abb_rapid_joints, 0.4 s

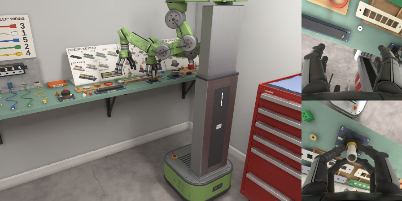R joints -52 17 30 62 125 141 62, 389 194 905, 0 0 -100, -43 90 0, 28, tips 18 -22 146, 18 22 147, -18 15 144, -18 -15 144. L joints 40 -33 90 60 69 -159 137, 356 429 987, -1 0 -100, 29 -96 0, 126, tips 18 74 147, 18 -74 147, -18 -74 147, -18 74 147. Torso joints 753. Base. Camera -1139 1103 1407, 80 -47 -38, -51 -86 -1
T_ROB_R: MoveAbsJ [-51.9,16.9,30.5,61.9,125.4,140.6,61.8], vmax, fine, tool0;
T_ROB_R: g_MoveTo 27.7;
T_ROB_R: Set_thumb [18.4,-22.0,146.4];
T_ROB_R: Set_index [18.4,21.7,146.6];
T_ROB_R: Set_middle [-18.4,14.8,144.2];
T_ROB_R: Set_ring [-18.4,-15.1,144.3];
T_ROB_L: MoveAbsJ [39.8,-32.8,89.5,59.9,69.5,-159.1,136.8], vmax, fine, tool0;
T_ROB_L: g_MoveTo 126.1;
T_ROB_L: Set_thumb [18.4,74.0,146.6];
T_ROB_L: Set_index [18.4,-74.1,146.5];
T_ROB_L: Set_middle [-18.4,-74.1,146.5];
T_ROB_L: Set_ring [-18.4,74.1,146.5];
Set_torso [752.5];
Set_base [0.0,0.0,0.0];

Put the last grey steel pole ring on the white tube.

T_ROB_R: g_MoveTo 32.1;
T_ROB_R: Set_thumb [18.4,-24.1,146.4];
T_ROB_R: Set_index [18.4,24.5,146.5];
T_ROB_R: Set_middle [-18.4,23.7,146.1];
T_ROB_R: Set_ring [-18.4,-24.0,146.2];
Set_base [0.0,-0.1,0.0];
